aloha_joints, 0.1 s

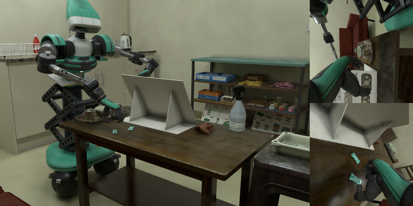R joints 93 41 -94 54 107 -37 -46, 724 -281 663, 12 -12 -99, 71 71 0, 26, tips 16 19 106, 16 75 107, 6 44 74, -10 40 66, -22 39 59. L joints 58 66 -49 107 116 -58 -119, 529 166 762, 56 -37 -74, 56 83 0, 70, tips 15 -4 125, 24 -89 126, 6 -89 126, -10 -40 66, -22 -39 59. Torso joints 120. Base. Camera 1784 -1238 1092, -62 75 -22, 77 63 0
[1.017, 1.151, -0.858, 1.862, 2.033, -1.008, -2.072, 0.73, 0.015, -0.004, 0.125, 0.024, -0.089, 0.126, 0.006, -0.089, 0.126, -0.010, -0.040, 0.066, -0.022, -0.039, 0.059, 1.615, 0.711, -1.633, 0.946, 1.871, -0.654, -0.796, 0.27, 0.016, 0.019, 0.106, 0.016, 0.075, 0.107, 0.006, 0.044, 0.074, -0.010, 0.040, 0.066, -0.022, 0.039, 0.059, 0.120, 0.000, 0.000, 0.000]

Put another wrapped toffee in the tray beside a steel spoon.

[1.017, 1.151, -0.858, 1.862, 2.033, -1.008, -2.072, 0.73, 0.015, -0.004, 0.125, 0.024, -0.090, 0.126, 0.006, -0.089, 0.126, -0.010, -0.040, 0.065, -0.021, -0.039, 0.059, 1.610, 0.707, -1.632, 0.940, 1.871, -0.650, -0.799, 0.27, 0.016, 0.018, 0.106, 0.016, 0.075, 0.108, 0.006, 0.044, 0.074, -0.010, 0.040, 0.067, -0.021, 0.039, 0.059, 0.120, 0.000, 0.000, 0.000]
